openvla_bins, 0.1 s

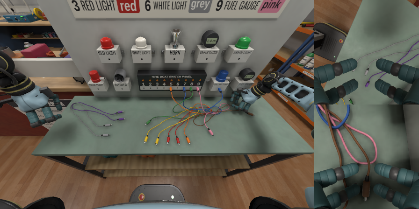R 469 5 653, -32 51 80, 14 -81 57, 20, tips 19 -18 109, 19 18 109, -19 18 109, -19 -18 109. L -382 47 397, 0 67 74, -48 -65 59, 25, tips 19 20 109, 19 -21 109, -19 -21 109, -19 21 109. Base. Head 0 48. Camera 503, 0 -67 -75

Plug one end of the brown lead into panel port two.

128 130 130 128 128 128 46 128 128 128 128 128 128 128 128 128 128 128 128 128 128 128 128 128 128 56 128 128 128 128 128 128 128 128 128 128 128 128 128 128 128 128 128
